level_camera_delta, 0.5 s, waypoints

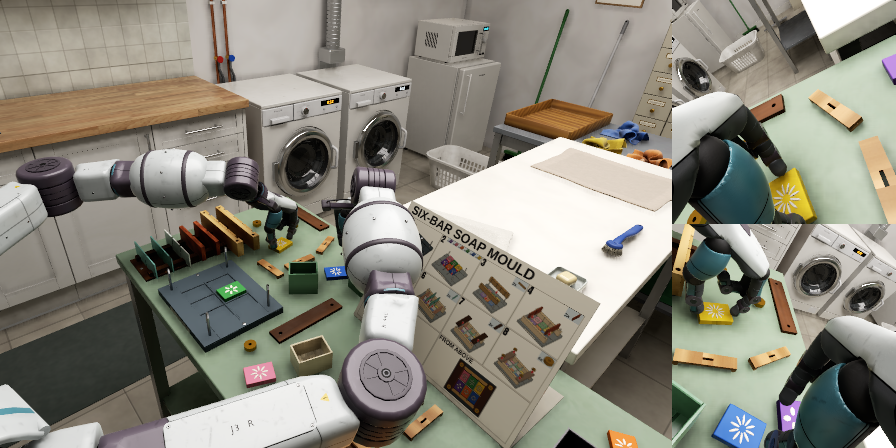R 51 635 949, 0 100 0, -20 0 98, 16, tips 21 33 153, 23 84 155, 9 54 93. L -124 698 1067, 0 100 0, -59 0 -81, 27, tips 21 -25 153, 22 -91 155, 9 -54 93. Base. Camera 728, 2 52 86, 100 -4 0

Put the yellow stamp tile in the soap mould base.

R500498500500500500501t500500500i500500500m500500500 L500503500500500500489t500492500i500506500m500500500
